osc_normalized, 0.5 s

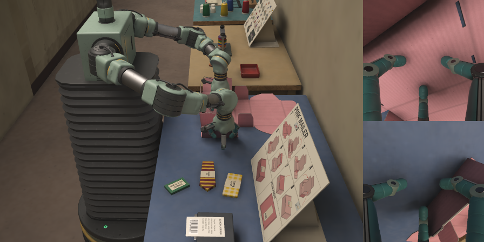R 496 -220 28, 0 26 -97, 0 97 26, 62, tips 0 -39 141, 34 19 141, -34 19 141. L 492 75 15, 1 -1 -100, 0 100 -1, 69, tips 0 42 144, 37 -20 144, -37 -22 144. Base. Camera 433 -1546 980, -7 84 -54, 100 6 -4

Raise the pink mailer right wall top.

[-0.003, 0.159, 0.063, 0.463, 0.007, -0.007, 0.12, 0.000, 0.000, 0.000, 0.000, 0.000, 0.000, 0.000, 0.000, 0.000, 0.000, -0.001, 0.000, 0.000, 0.000, 0.000, -0.06, 0.000, 0.000, 0.000, -0.004, -0.006, 0.005, 0.009, 0.006, 0.001, 0.000, 0.000, 0.000]
